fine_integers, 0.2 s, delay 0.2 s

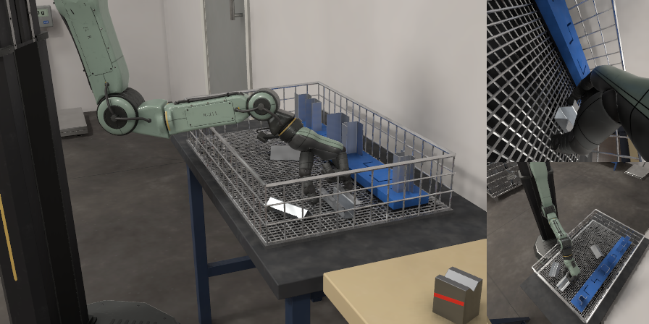R 657 -16 33, 24 -46 -86, 89 45 1, 42, tips 20 15 149, 20 99 150, 7 52 89, -13 48 80. Base. Camera 709 -1371 644, -17 92 -36, 98 17 -4
65652,-1638,3329,13892,22571,-3808,4178,1952,1467,14864,1952,9889,15033,739,5220,8949,-1340,4838,7981,0,0,0

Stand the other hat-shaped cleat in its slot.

65651,-1636,3332,13893,22568,-3801,3147,1973,2121,14864,1954,9123,15034,737,5213,8951,-1341,4835,7964,19,-1,1
